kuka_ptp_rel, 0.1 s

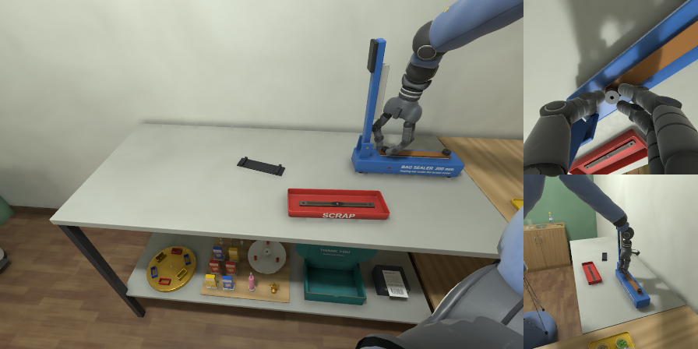R joints -20 133 -19 101 -36 33 -80, 604 -747 100, 3 5 -100, -95 -32 -4, 20, tips 0 -21 177, 15 21 178, -15 21 178. Torso joints 566. Camera 131 -44 591, 69 -32 -65, -42 -91 0

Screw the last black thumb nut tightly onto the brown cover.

PTP_REL {A1 -0.11, A2 0.13, A3 -0.01, A4 -0.06, A5 0.11, A6 0.11, A7 -0.74}
GRIP(13.2)
SET_thumb({thumb_x 0.0, thumb_y -4.9, thumb_z -0.9})
SET_index({index_x 0.0, index_y -1.1, index_z 0.0})
SET_middle({middle_x 0.0, middle_y -1.1, middle_z 0.0})
